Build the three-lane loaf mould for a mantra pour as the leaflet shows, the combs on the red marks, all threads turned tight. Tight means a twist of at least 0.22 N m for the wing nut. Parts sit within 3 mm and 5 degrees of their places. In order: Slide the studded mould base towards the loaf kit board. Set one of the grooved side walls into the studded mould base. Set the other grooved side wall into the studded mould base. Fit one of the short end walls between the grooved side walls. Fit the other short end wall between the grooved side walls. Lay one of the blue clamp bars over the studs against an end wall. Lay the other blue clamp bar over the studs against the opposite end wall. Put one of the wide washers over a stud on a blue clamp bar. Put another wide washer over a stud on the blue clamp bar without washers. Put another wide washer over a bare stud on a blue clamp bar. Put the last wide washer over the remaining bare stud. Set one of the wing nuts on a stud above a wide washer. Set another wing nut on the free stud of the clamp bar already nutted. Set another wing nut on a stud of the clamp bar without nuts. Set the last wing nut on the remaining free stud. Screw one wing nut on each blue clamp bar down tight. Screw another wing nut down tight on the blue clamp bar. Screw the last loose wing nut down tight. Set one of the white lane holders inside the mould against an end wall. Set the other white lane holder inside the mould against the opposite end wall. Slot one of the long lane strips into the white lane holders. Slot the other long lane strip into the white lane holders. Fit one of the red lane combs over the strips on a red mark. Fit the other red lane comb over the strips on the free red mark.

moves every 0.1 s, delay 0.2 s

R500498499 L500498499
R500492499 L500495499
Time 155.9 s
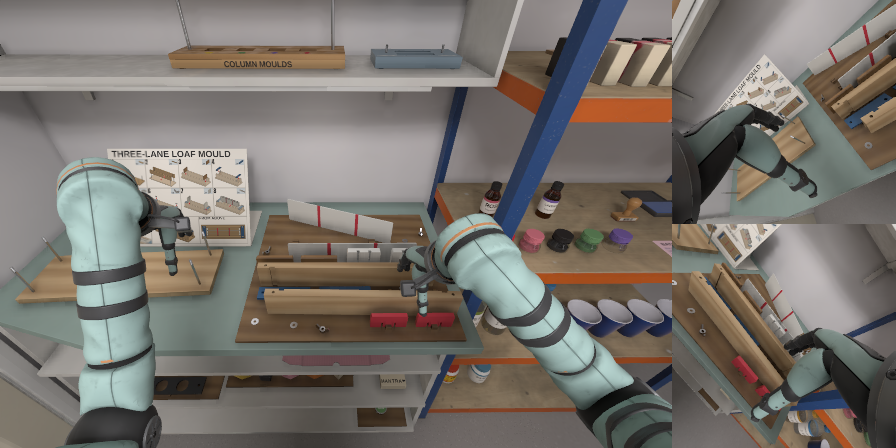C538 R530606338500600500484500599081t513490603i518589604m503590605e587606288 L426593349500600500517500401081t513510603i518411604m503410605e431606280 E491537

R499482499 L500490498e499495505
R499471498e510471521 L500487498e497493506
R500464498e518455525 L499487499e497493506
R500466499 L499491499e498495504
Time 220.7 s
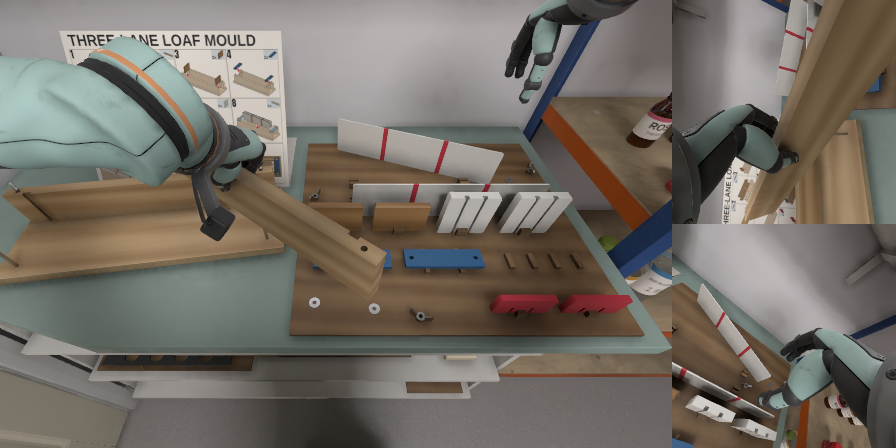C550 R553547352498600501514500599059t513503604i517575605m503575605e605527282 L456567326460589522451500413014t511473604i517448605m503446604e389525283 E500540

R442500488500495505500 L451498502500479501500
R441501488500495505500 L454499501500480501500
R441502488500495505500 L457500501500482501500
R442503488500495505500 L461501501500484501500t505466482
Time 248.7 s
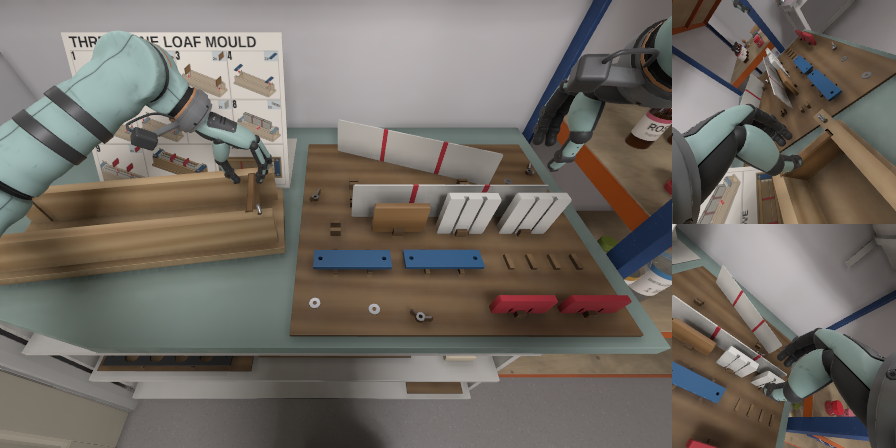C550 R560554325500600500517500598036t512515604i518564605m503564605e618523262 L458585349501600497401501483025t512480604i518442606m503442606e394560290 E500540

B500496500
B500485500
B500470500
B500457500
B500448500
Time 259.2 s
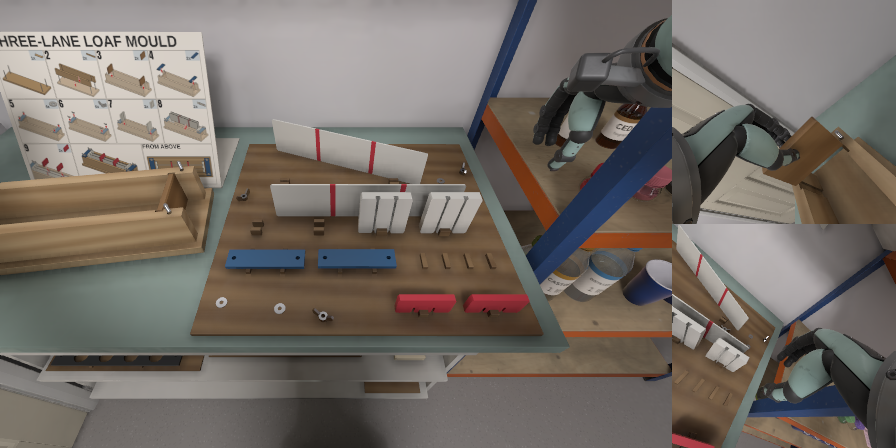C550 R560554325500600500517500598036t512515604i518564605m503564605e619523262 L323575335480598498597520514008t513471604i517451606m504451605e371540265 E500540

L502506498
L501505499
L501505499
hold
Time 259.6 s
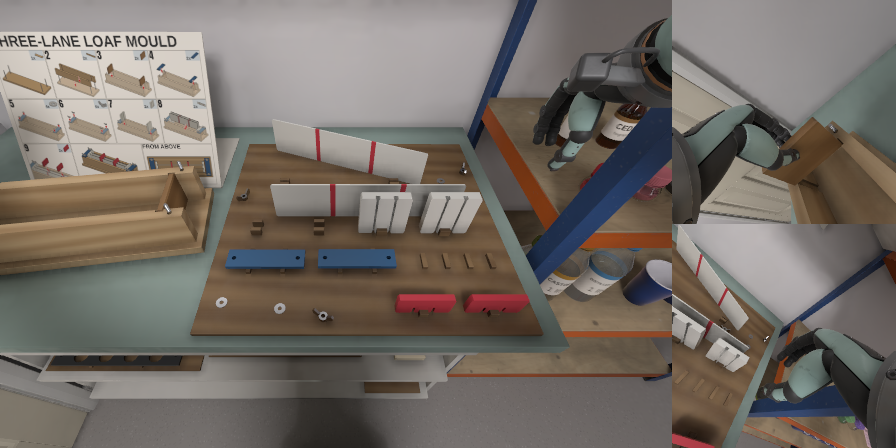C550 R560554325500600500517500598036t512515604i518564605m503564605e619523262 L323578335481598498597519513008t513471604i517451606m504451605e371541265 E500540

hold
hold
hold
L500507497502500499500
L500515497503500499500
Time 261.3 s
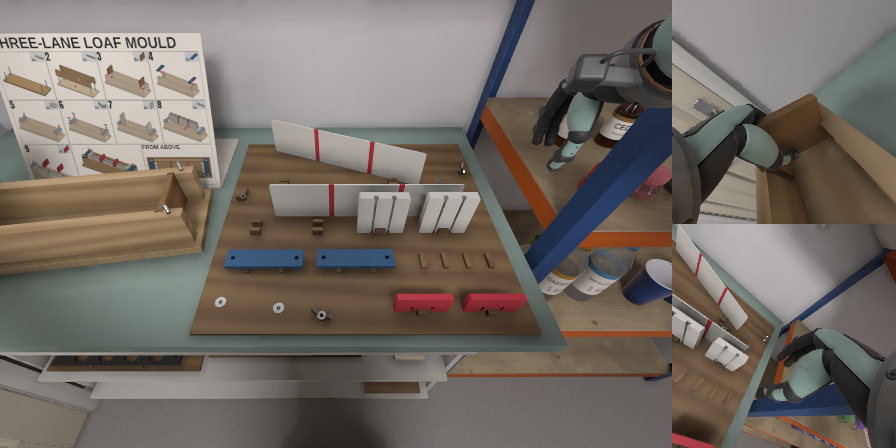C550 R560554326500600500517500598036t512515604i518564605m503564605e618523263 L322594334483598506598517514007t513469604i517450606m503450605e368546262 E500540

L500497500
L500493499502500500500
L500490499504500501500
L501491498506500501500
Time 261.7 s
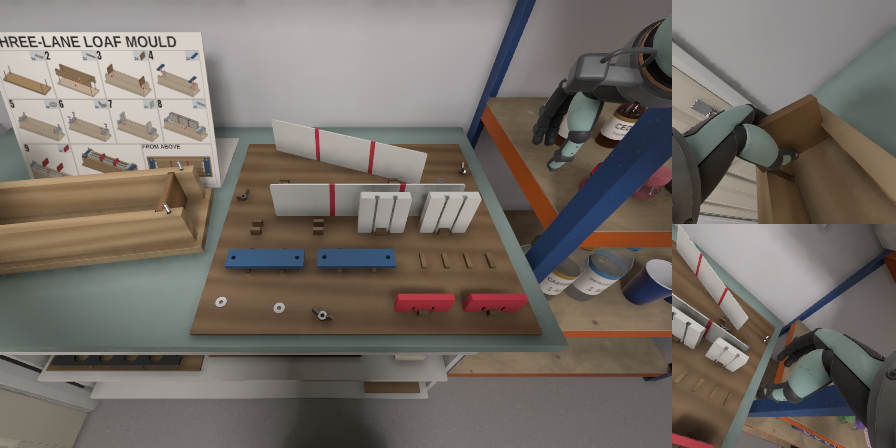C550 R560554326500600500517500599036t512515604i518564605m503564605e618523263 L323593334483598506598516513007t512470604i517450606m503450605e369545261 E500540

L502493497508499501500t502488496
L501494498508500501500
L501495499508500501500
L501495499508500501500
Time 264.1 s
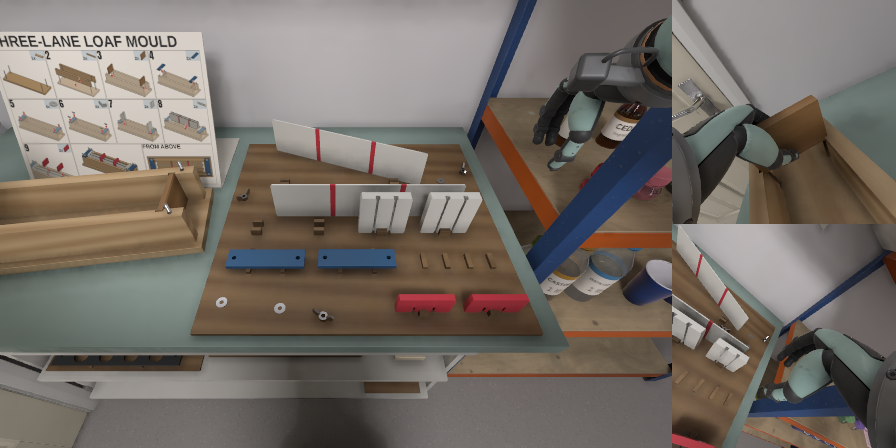C550 R560554326500600500517500598036t512515604i518564605m503564605e619523262 L323592334482592535598512517007t513470604i517451606m503450605e365540250 E500540

hold
L501505499
L501512499
L501513499498500499500
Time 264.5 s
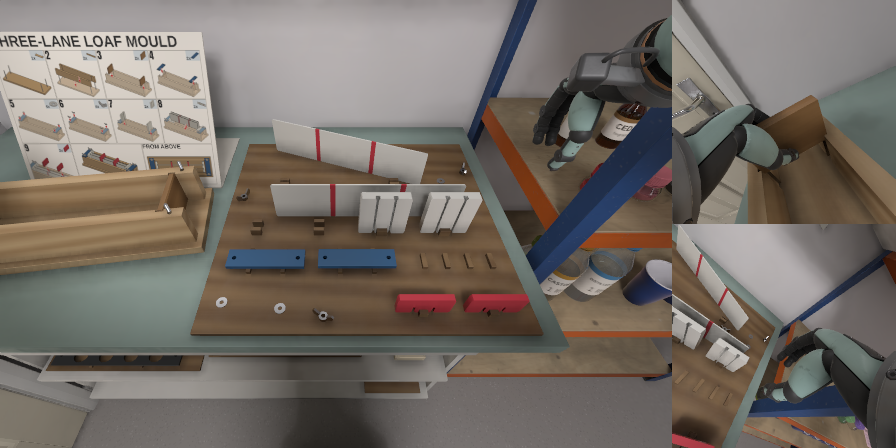C550 R560554326500600500517499598036t512515604i518564605m503564605e619523262 L323593334482592535598512517007t513470604i517451606m503450605e365541250 E500540

L501511499496500499500
L501510500495500499500
L501508500494500499500
L501508500494500500500
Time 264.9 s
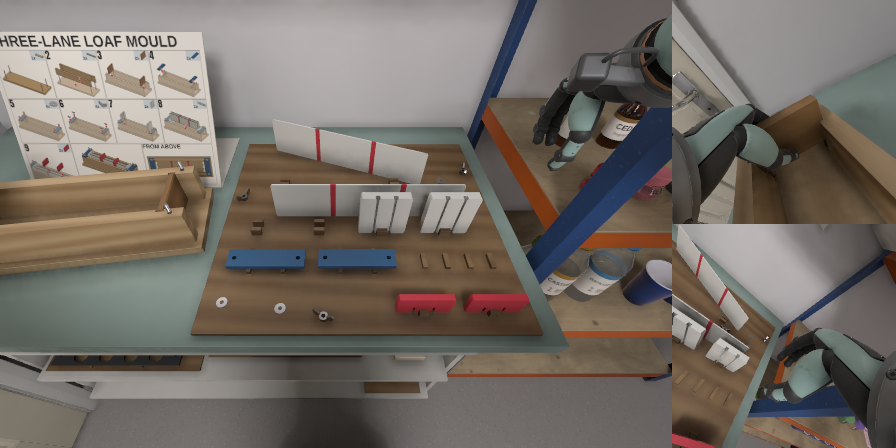C550 R560554326500600500517500598036t512515604i518564605m503564605e619523262 L323599334484594531598511516007t513470604i517451606m503450605e366544252 E500540

L501508499494500500500
L501508499494500499500
L501508500495499499500
L501507500
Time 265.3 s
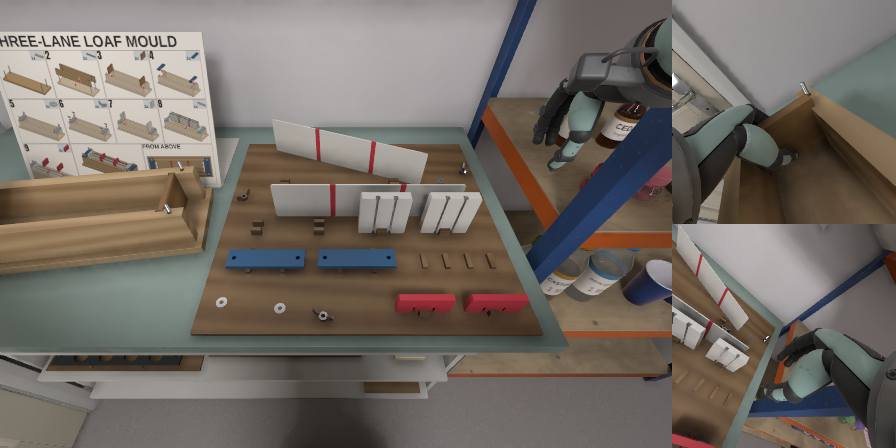C550 R560554326500600500517500598036t512515604i518564605m503564605e619523262 L323603334485596523598512515007t513470604i517451606m503450605e366547255 E500540

L501506499e502502505
hold
hold
hold
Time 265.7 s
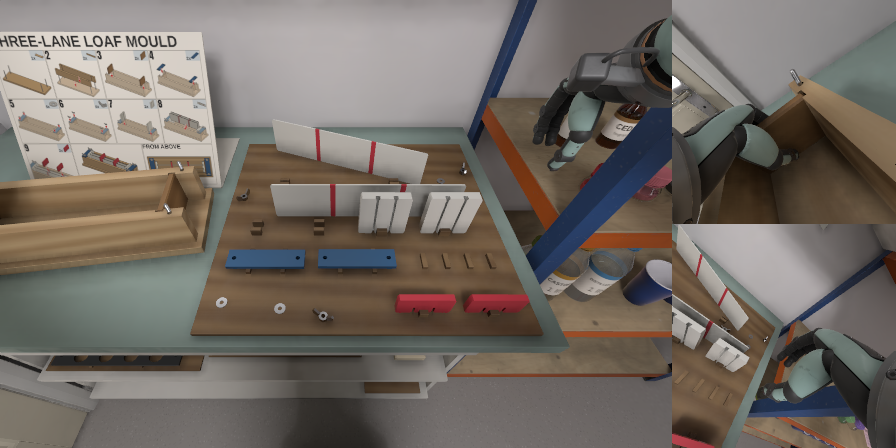C550 R560554326500600501517499598036t512515604i518564605m503564605e619523262 L323607334485597519598512516007t513470604i517451606m503450605e367548258 E500540

Lt501490497i500507498m501503499
Lt500497499i500502499m500501500
L501500499t500501500i500499500m500499500
Lt500502500i500499500
Lt500502500i500498500m500498500
Lt500502500i500498500m500498500
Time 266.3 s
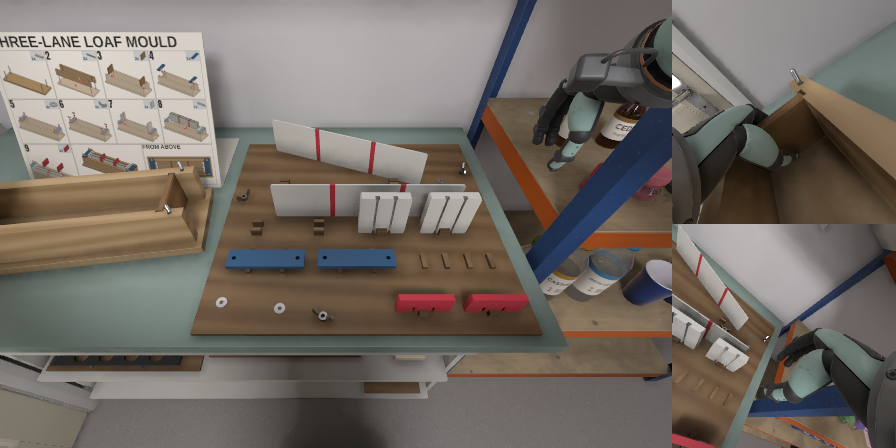C550 R560554326500600500517500598036t512515604i518564605m503564605e618523262 L323607334485597519598512516010t513471604i517449606m503449606e367548258 E500540

Lt500505500i500493500m500494500
Lt500506500i500494499
hold
Lm501498500
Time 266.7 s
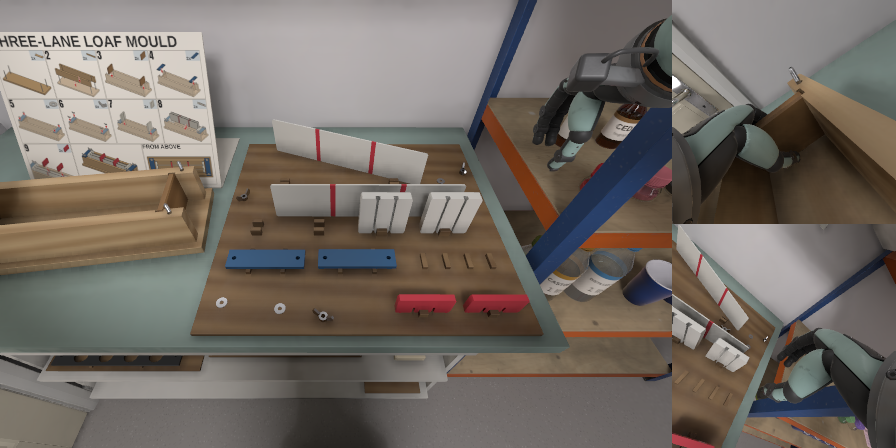C550 R560554326500600500517500598036t512515604i518564605m503564605e619523262 L323607334485597519598512516019t513476604i518444606m503444605e367549258 E500540

R501499500 L500496499
R502501508 L500486499
R504502519 L501473499
R507504531 L503459499500501500500
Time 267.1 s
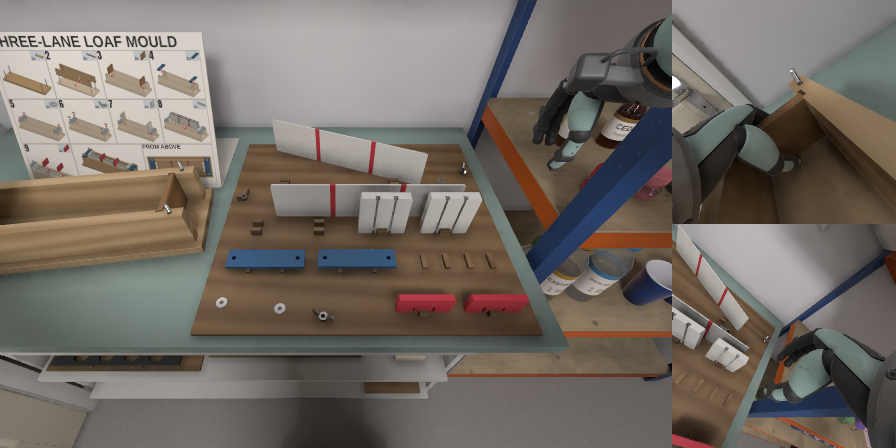C550 R560554326500600501517499599036t512515604i518564605m503564605e619523262 L323606334485597519598512516024t512478604i518442605m503442605e368548258 E500540

R508506539 L508450499499502500500t500503500i500498500m500497500
R508507541 L526454498499507500500t500509500i500492500m500492500
R507506538 L545465497499512500500t500512500i500489500m500489500
R506504528 L556480495498515499500
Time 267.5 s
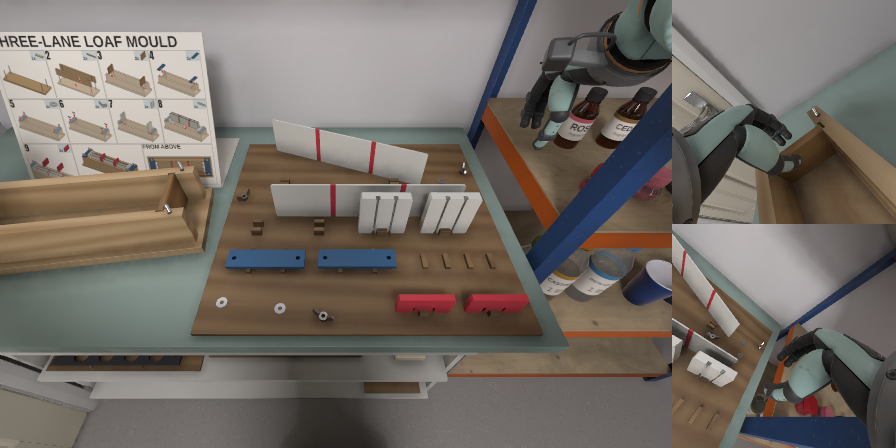C550 R563557343500600500517501599036t512515604i518564605m503564605e615527271 L328587334486597519599512510029t512481604i518440605m504439605e366540253 E500540

R504502518 L562493495497517499500
R503500508 L565498495497517499500
R501499502500500500500 L566499495497517498500
L566499496497518498500
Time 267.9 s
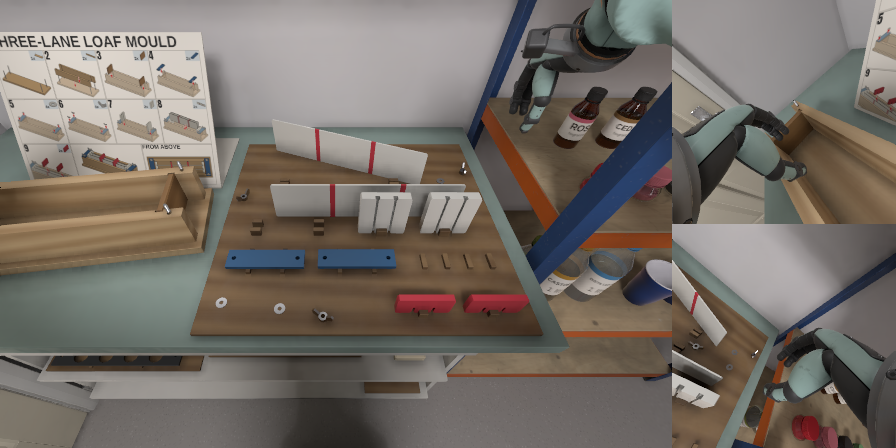C550 R564559352500600500517500598036t512515604i518564605m503564605e612529276 L351582333490598519599512489047t512490604i518431605m504431605e366535248 E500540

L566500496497518499500
L566500496497518499500e505503517
L566499496497518498500
L566499496497518499500
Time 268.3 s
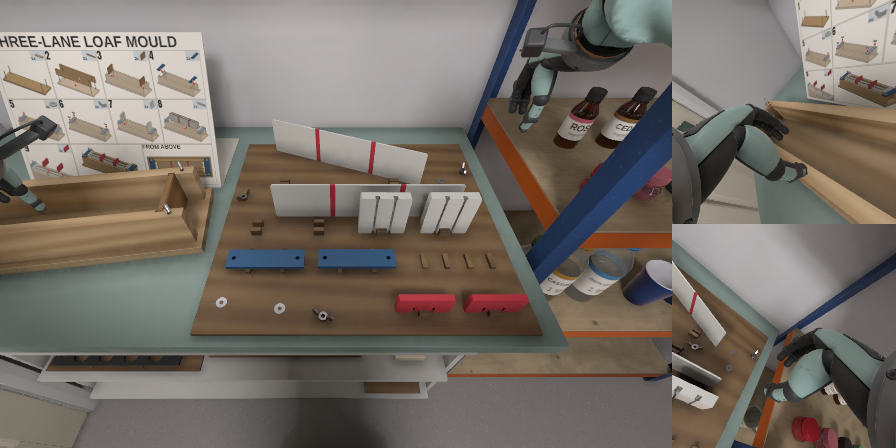C550 R564559353500600499517500598036t512515604i518564605m503564605e611530277 L383582331496599517591511460047t512491604i518431605m504431605e366534251 E500540

L566500496497518499500
L567500496497518499500
L566499496497517500500
L566499496497517500500
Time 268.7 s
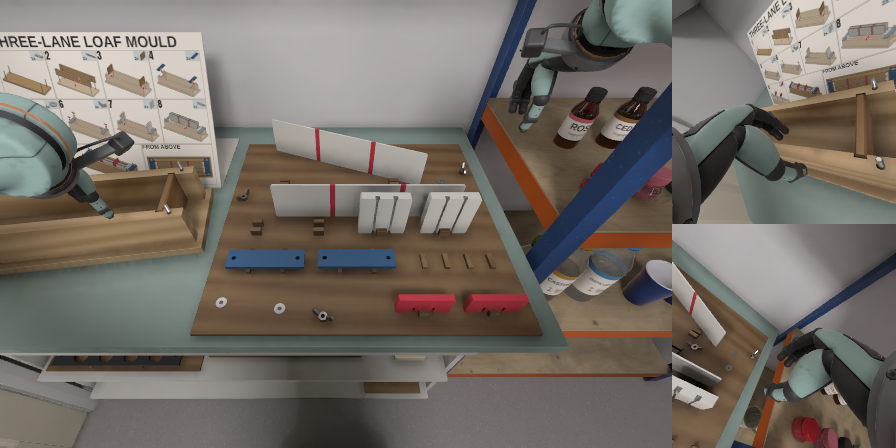C550 R564559353500600500517500598036t512515604i518564605m503564605e611530277 L408582330500599513579508439047t512491604i518431605m504431605e369537259 E500540

L566499495497518500500
L565498495497518500500
L565498495498518500500
L565499495498518500500
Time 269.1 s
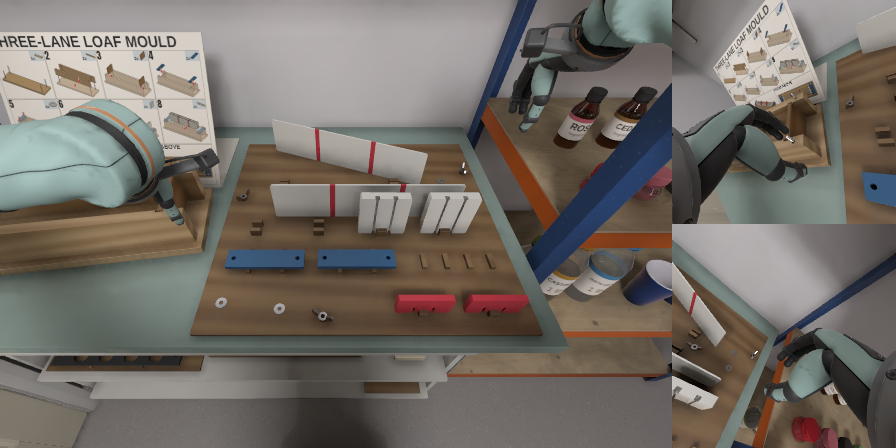C550 R564559353500600500517500598036t512515604i518564605m503564605e611529276 L437582328502600509560506420047t512491604i518431605m504431605e379540276 E500540

L565499496498517501500e546507535
L565498496498517501500e548509531
L565499495498518501500e549510526
L564499495498518500500e550512521
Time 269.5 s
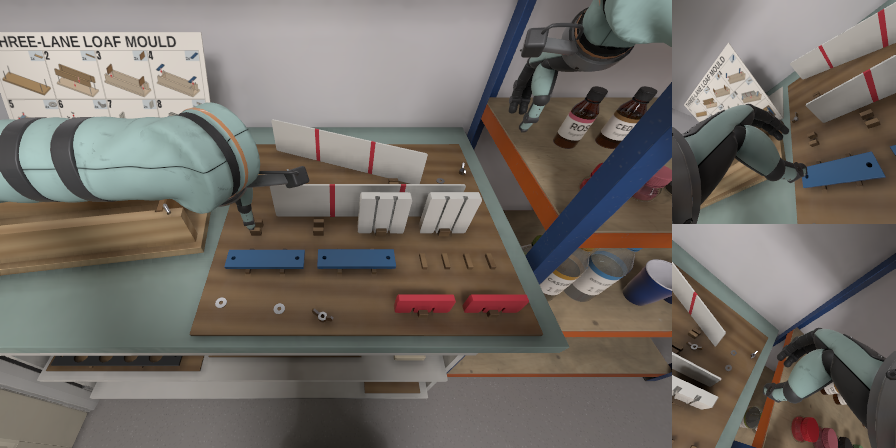C550 R564559353500600500517500598036t512515604i518564605m503564605e611529276 L466582327501600505537504407047t512491604i518431605m504431605e397541292 E500540

L563501496498517500500e550516517
L558513496498516500500e547526512
L550526497498514500500e540536506
L530538498499508499500e523542500
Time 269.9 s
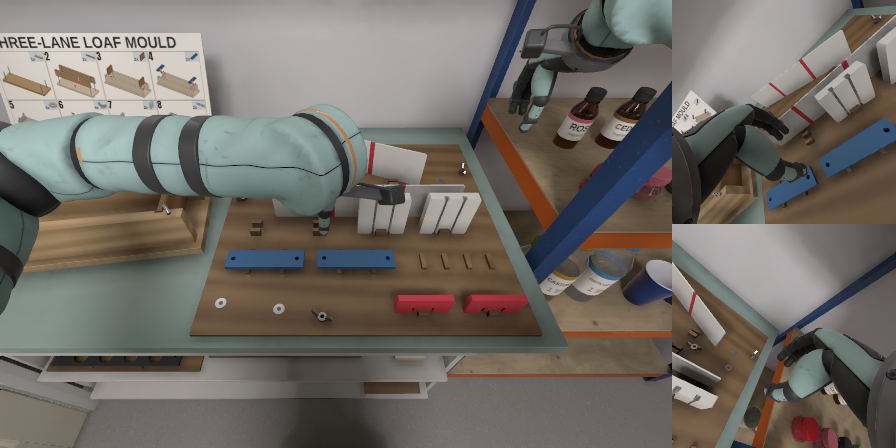C550 R564559353500600500517500598036t512515604i518564605m503564605e611529276 L497585325499600501508501400047t512491604i518431605m504431605e424547304 E500540

L510543498500503499500e507542496
L500537499
L498524499
L498512499
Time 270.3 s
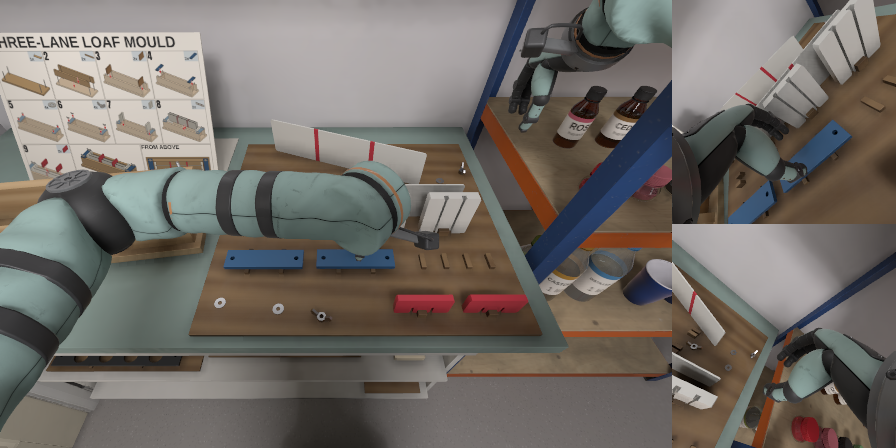C550 R564559353500600500517500598036t512515604i518564605m503564605e611529276 L505601324499600500500500400047t512491604i518431605m504431605e431563303 E500540

hold
hold
hold
hold
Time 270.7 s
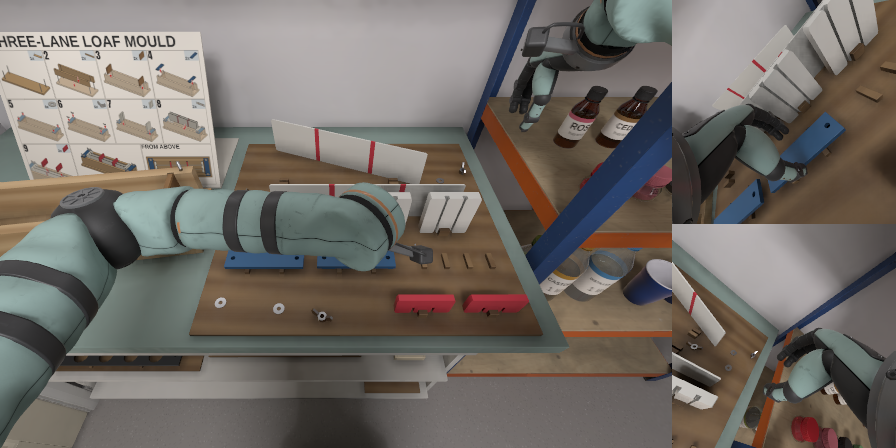C550 R564559353500600500517500598036t512515604i518564605m503564605e611529276 L505605325499600500500500400047t512491604i518431605m504431605e430565302 E500540

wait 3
L498499499
L497499499
hold
L499498499
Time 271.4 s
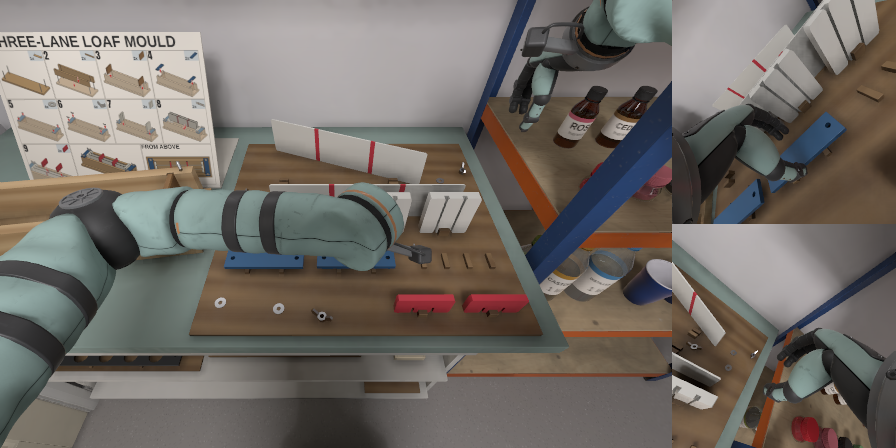C550 R564559353500600500517500598036t512515604i518564605m503564605e611529276 L504605325500600500500500400047t512491604i518431605m504431605e430565302 E500540

hold
L499501499
L499507498
L499510498501501499500
L499510498
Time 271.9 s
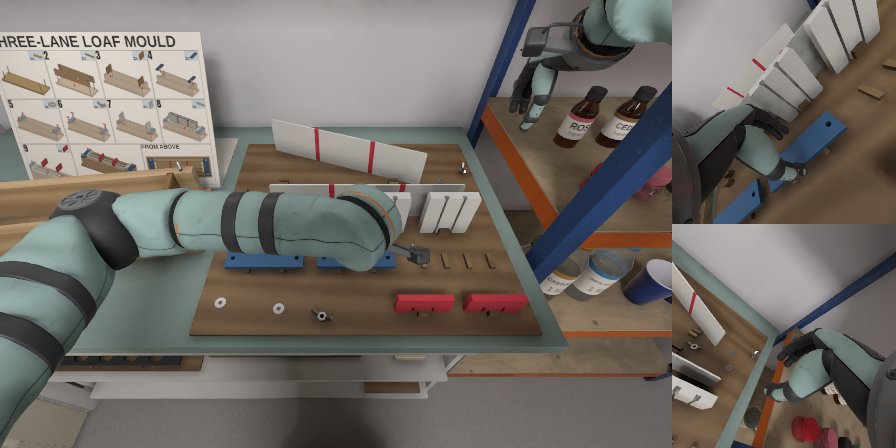C550 R564559353500600500517500598036t512515604i518564605m503564605e611529276 L504606325500600500501500400047t512491604i518431605m504431605e430566302 E500540

L499507499500500500500
L499503499
hold
hold
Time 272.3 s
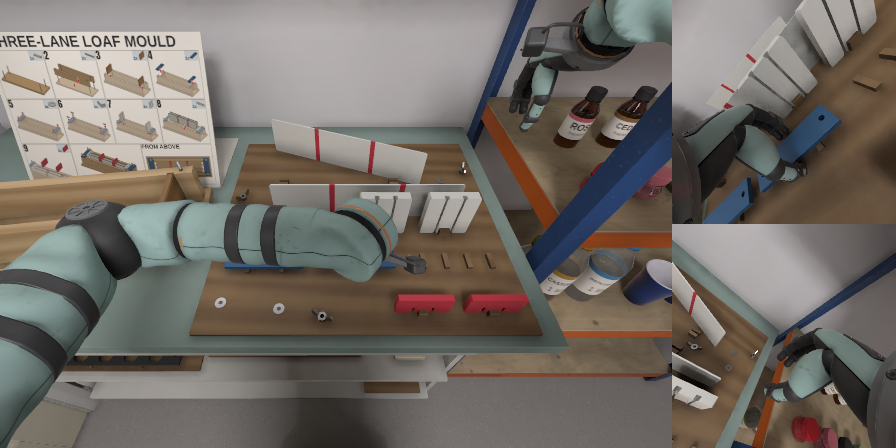C550 R564559353500600500517500598036t512515604i518564605m503564605e611529276 L504610325500600500500500400047t512491604i518431605m504431605e429569301 E500540

Lt500494500i500505500m500505500
hold
Li500505500m500505500
Lt500496500i500505500m500506500
Lt500496500i500504500m500505500
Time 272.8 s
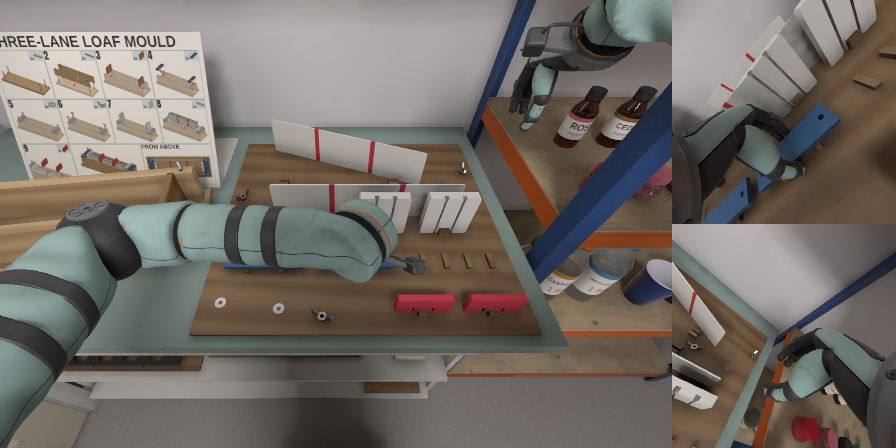C550 R564559353500600500517500598036t512515604i518564605m503564605e611529276 L504610324500600500500500400039t513486604i518435605m504435606e429569301 E500540

Li500504500m500506500
Lt500501500i500499500m500501499
Lt500496499i500502500m500502499
Lt501491499i500504500m500502499
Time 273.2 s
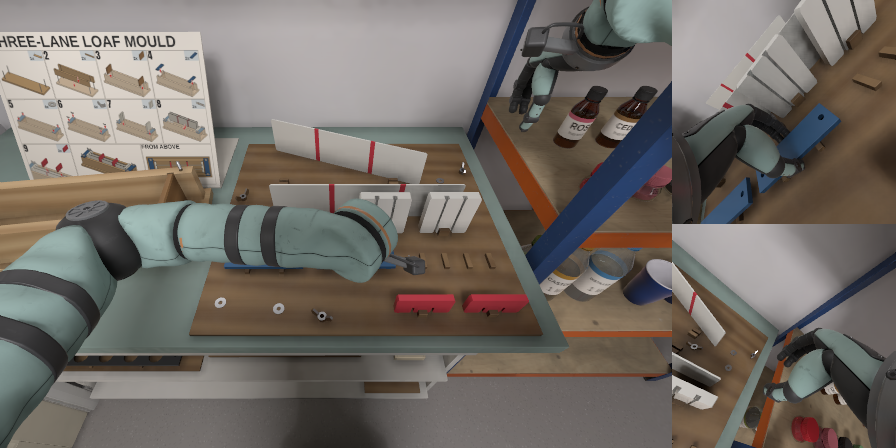C550 R564559353500600500517500598036t512515604i518564605m503564605e611529276 L504610324500600500500500400034t513485605i518438605m504439606e429569301 E500540

Lt501488498i500507499m500504499
L499495499i500506499
L499488499t500489498i500507498m500506499
L499483499
L499481499
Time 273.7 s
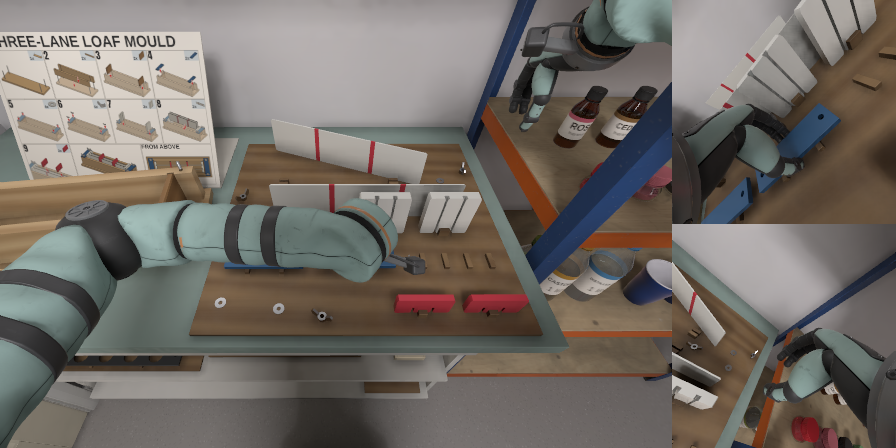C550 R564559353500600500517500598036t512515604i518564605m503564605e611529276 L504609324500600500500500400032t513483604i518439605m503439605e429568301 E500540

L499484498
L499491498
hold
hold
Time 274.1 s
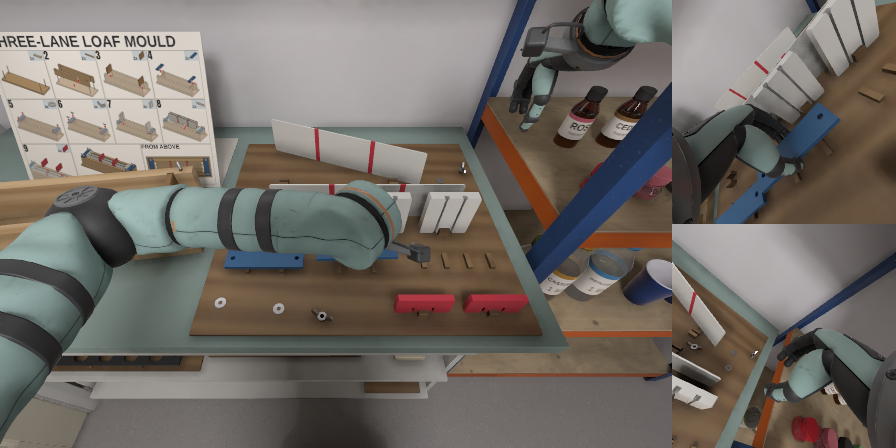C550 R564559353500600500517500598036t512515604i518564605m503564605e611529276 L504603324500600500500500400032t513483604i518439605m503439606e429564302 E500540

L499487499
L498473499
L493460501500503500500
L485452504500508500500e483478500
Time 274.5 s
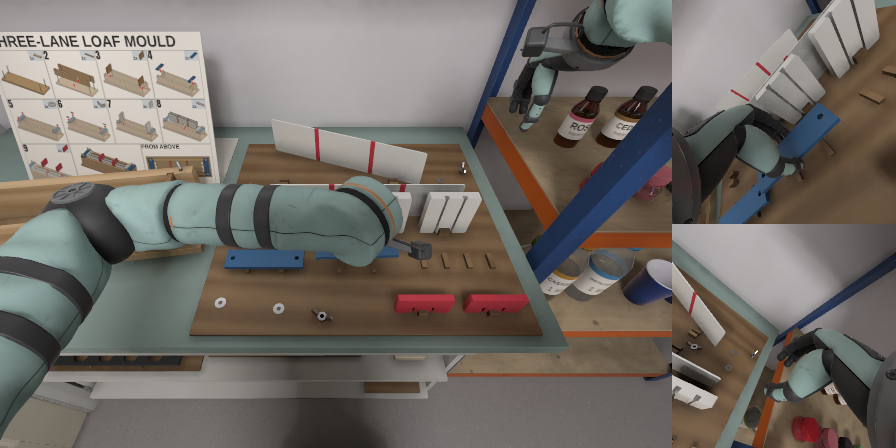C550 R564559353500600500517500598036t512515604i518564605m503564605e611529276 L504599324500600500500500400032t513483604i518439605m503439606e429560303 E500540

L470455508500516500500e465493494
L454465513500523501500e449509487
L443480516500528501500e443524478
L438492518500530501500e445531471
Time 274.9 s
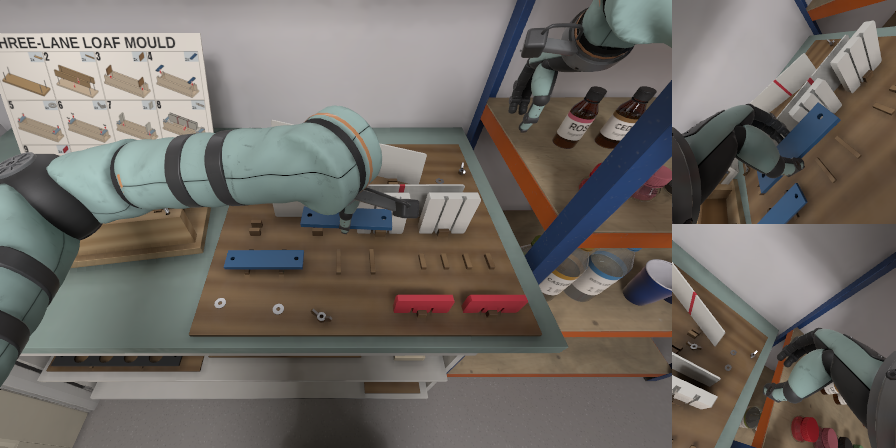C550 R564559353500600500517500598036t512515604i518564605m503564605e610530276 L494581328500600500482500402032t513484604i518439605m503439606e414556301 E500540

L437498518500532501500e452529468
L438500518500532502500e462522470
L439499518501532502500e473515475
L439499518501532502500e482509482
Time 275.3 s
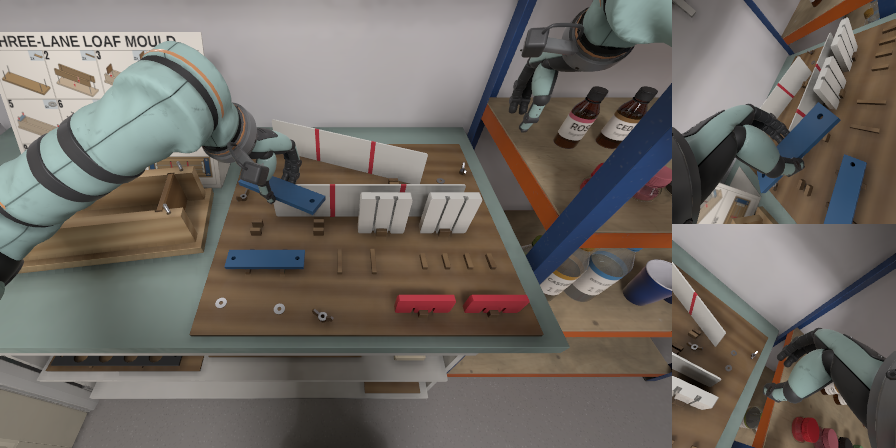C550 R564559353500600500517500598036t512515604i518564605m503564605e611529276 L472577334499600500444499417032t513484604i518439605m503439606e397565290 E500540

L439499518501532502500e489502490
L440499518501532502500e496496498
L445502516501529502500
L455505512501524502500
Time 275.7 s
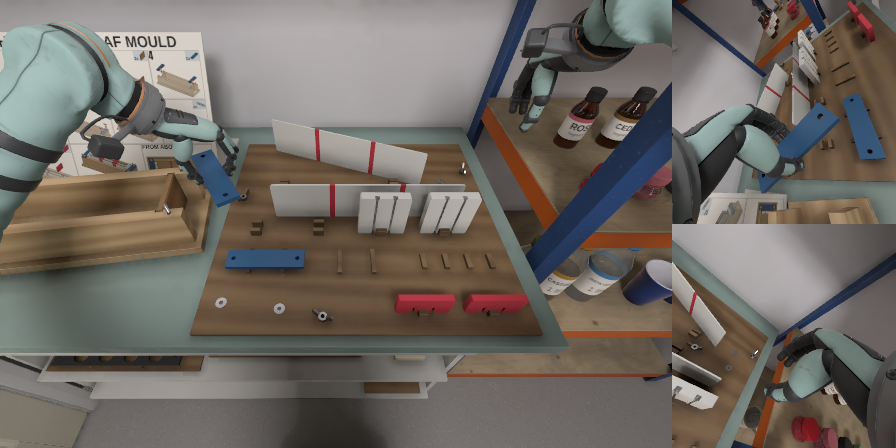C550 R564559353500600500517500598036t512515604i518564605m503564605e611529276 L441578344498600502409499458032t513484604i518439605m503439606e387569281 E500540

L473510507500515502500
L490514502500507502500
L499509500
L501502499
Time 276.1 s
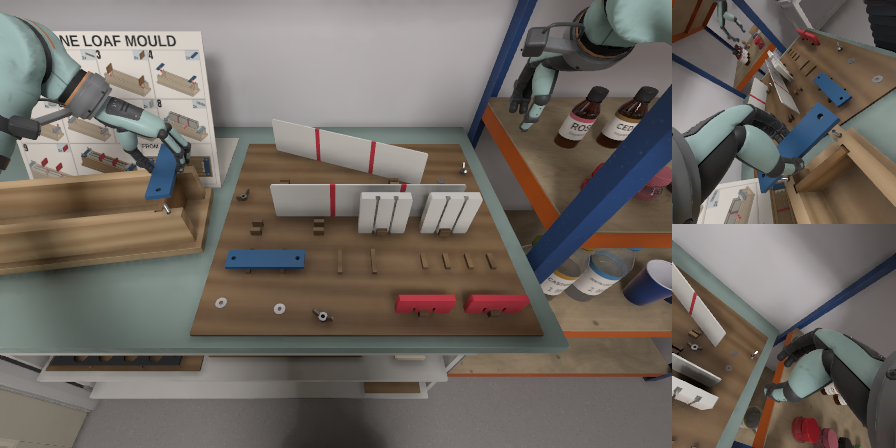C550 R564559353500600500517500598036t512515604i518564605m503564605e612529276 L425581349499600503401499485032t513484604i518439605m503439606e387566282 E500540

hold
hold
hold
hold
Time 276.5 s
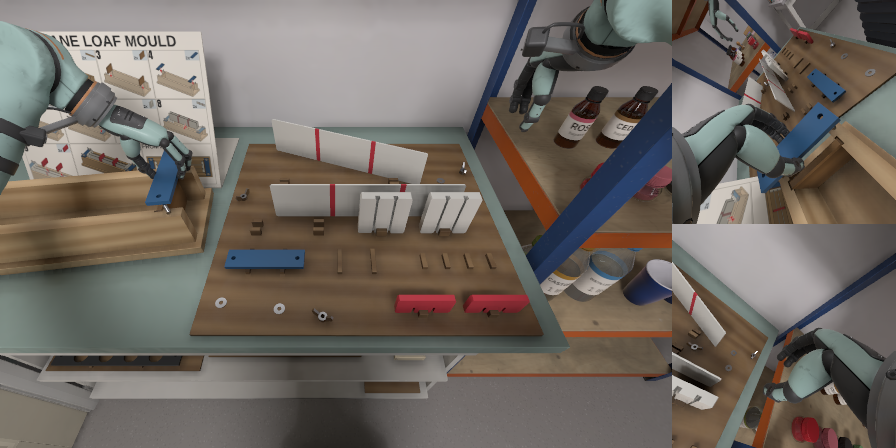C550 R564559353500600500517500598036t512515604i518564605m503564605e611529276 L424583349497600503401498487032t513484604i518439605m503439606e387568282 E500540

hold
hold
hold
L501498499
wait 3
Le499496500
Le493485497
L501498498e489477495
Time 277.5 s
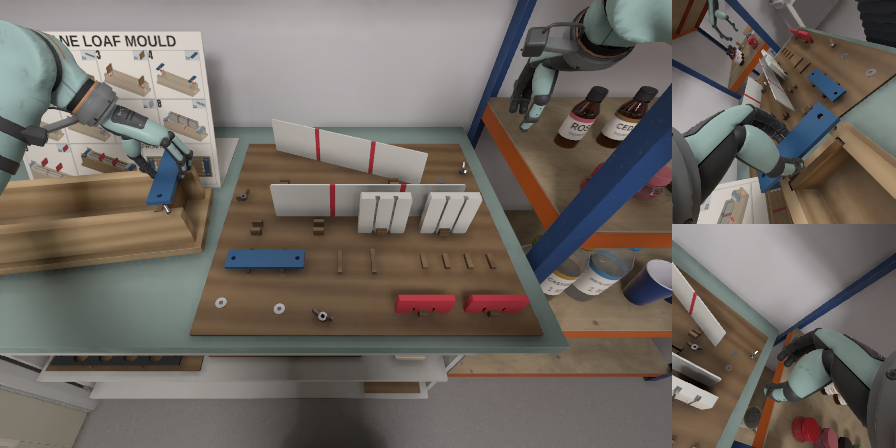C550 R564559353500600500517500598036t512515604i518564605m503564605e611529276 L424583349497600503401498487032t513484604i518439605m503439606e388568283 E500540

Le489474496
Le492474498
Le494473497
Le496473498
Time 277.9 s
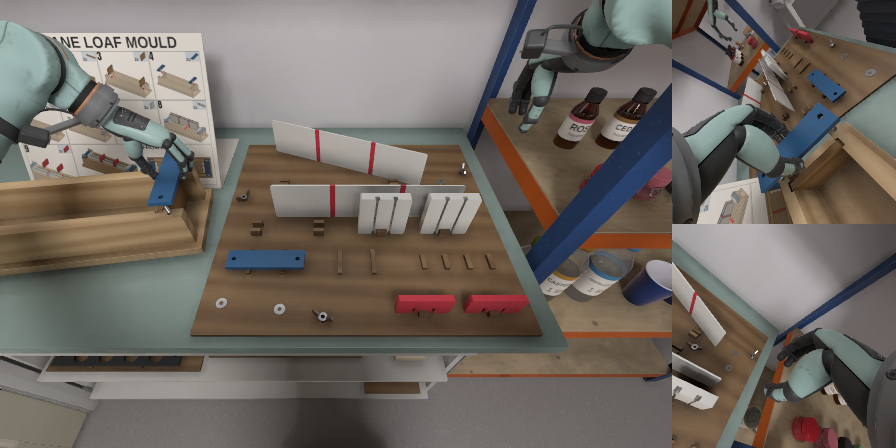C550 R564559353500600500517500598036t512515604i518564605m503564605e611529276 L425583349497600503401497487032t513483604i518439605m503439606e382556280 E500540

Le498475499
hold
L500498499e502494502
hold
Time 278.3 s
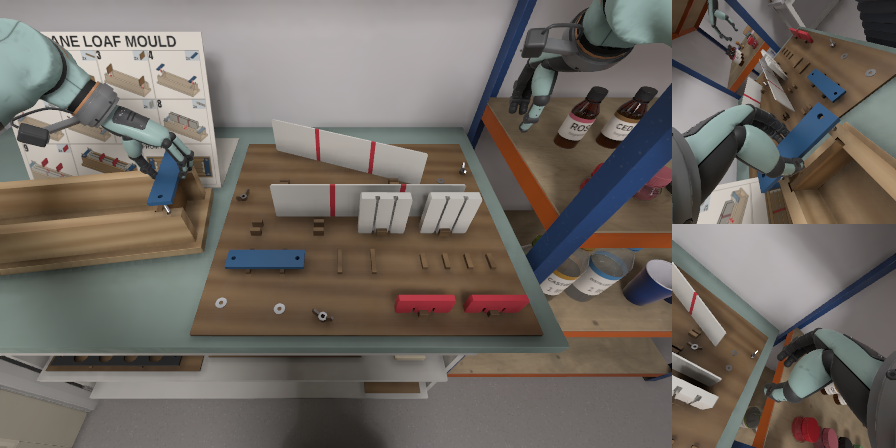C550 R564559353500600500517500598036t512515604i518564605m503564605e611529276 L425583349497600503401497487031t513483604i518439605m503439606e380546278 E500540

hold
hold
L500499499
L500501499500500499500
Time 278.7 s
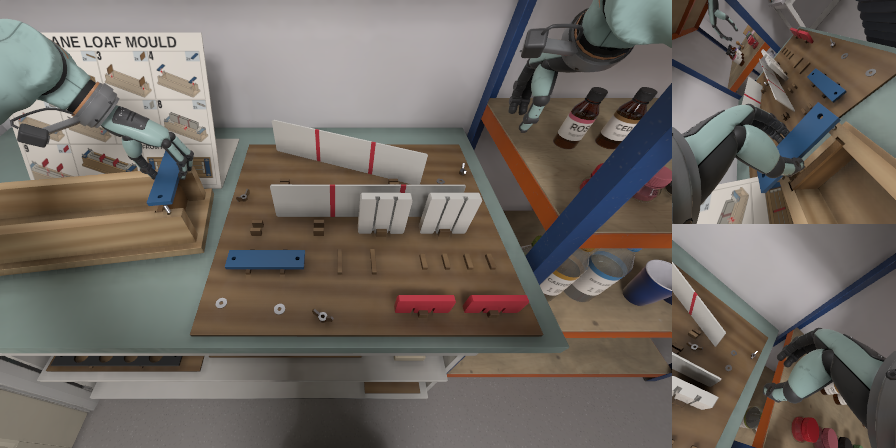C550 R564559353500600500517500598036t512515604i518564605m503564605e611529276 L425584349497600503401498487031t513483604i518439605m503439606e380545278 E500540

L499503499
L498504499501500499500
L499504499
L500503498
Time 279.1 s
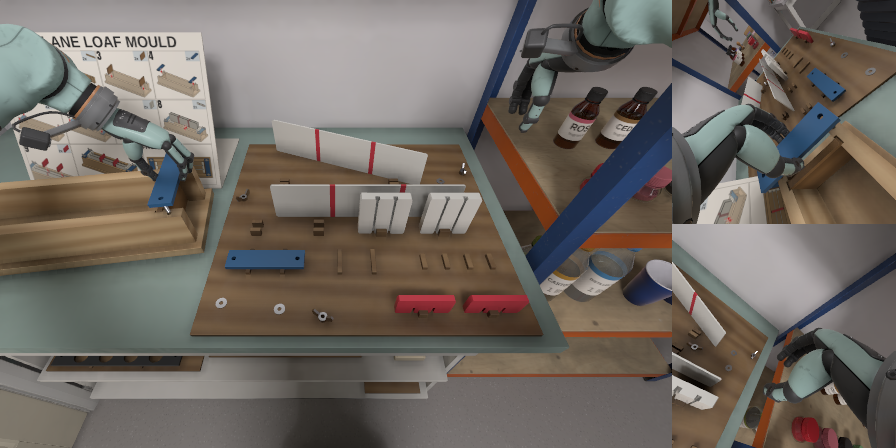C550 R564559353500600500517500598036t512515604i518564605m503564605e611529276 L424585349498600503401499487031t513483604i518439605m503439606e380546278 E500540

L500503498
L500504499
L500504499
L500504499
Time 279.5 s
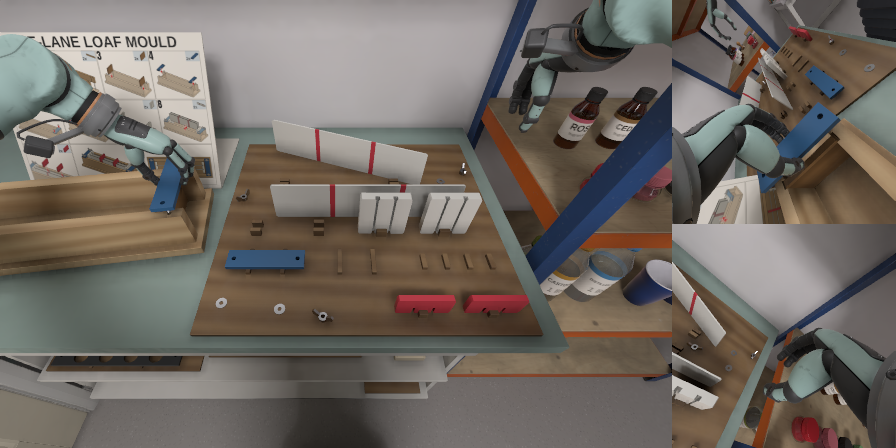C550 R564559353500600500517500598036t512515604i518564605m503564605e611529276 L424588349499600504401499487031t513483604i518439605m503439606e380548278 E500540

L500504499
L500504499
L501504498
L501503498
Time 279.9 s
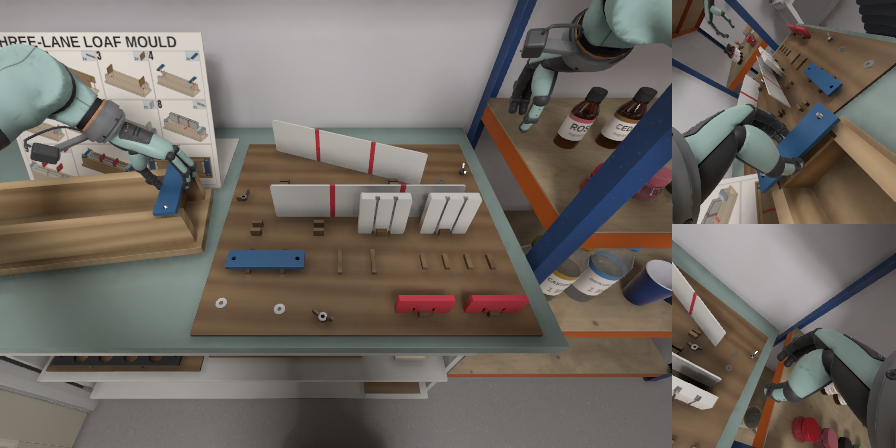C550 R564559353500600500517500598036t512515604i518564605m503564605e611529276 L424590349499600504401499487032t513483604i518439605m503439606e380549278 E500540

L500501499
hold
hold
Lt500492499i500504500m500504499
Lt500498500i500501500m500501500
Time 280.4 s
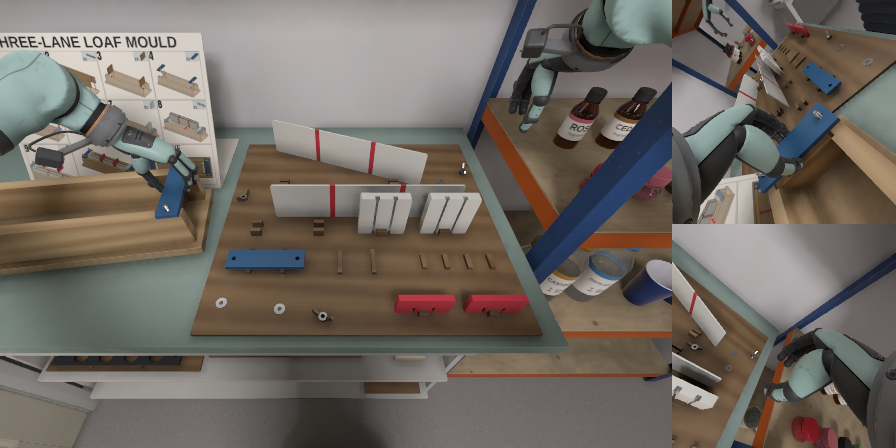C550 R564559353500600500517500598036t512515604i518564605m503564605e611530276 L424591349499600504401499487032t513484604i518440605m503439606e380550278 E500540

Lt500501500i500499500m500499500
Lt500501500i500499500m500499500
Lt500502500i500498500m500498500
Lt500503500i500498500m500498500
Lt500506500i500495500m500494500
